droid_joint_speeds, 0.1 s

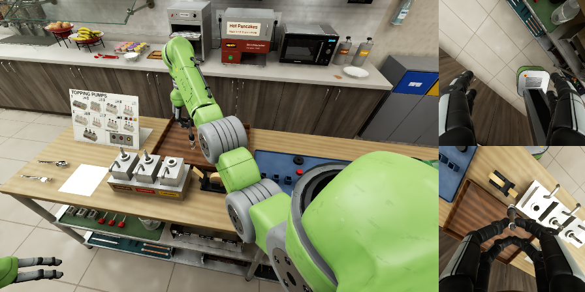R joints 9 50 49 17 112 157 19, 656 -286 346, 0 0 -100, 11 99 0, 5, tips 19 -10 146, 18 12 146, -18 5 145, -18 -5 145. L joints 17 -17 79 55 69 -159 142, 470 319 188, 0 0 -100, 0 -100 0, 126, tips 18 74 147, 18 -74 147, -18 -74 147, -18 74 147. Torso joints 837. Base. Head -35 45. Camera 102 -46 807, 58 -41 -71, -57 -82 0

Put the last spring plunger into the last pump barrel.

[-0.38, 0.28, -0.44, 0.11, 0.27, -0.23, 0.34, 1.00, 0.000, 0.000, 0.000, 0.000, 0.000, 0.000, 0.000, 0.000, 0.000, 0.000, 0.000, 0.000, 0.00, 0.00, 0.02, -0.02, 0.01, -0.01, 0.01, 0.00, 0.000, 0.000, 0.000, 0.000, 0.000, 0.000, 0.000, 0.000, 0.000, 0.000, 0.000, 0.000, -0.005, 0.000, 0.000, 0.00, 0.00, 0.00]
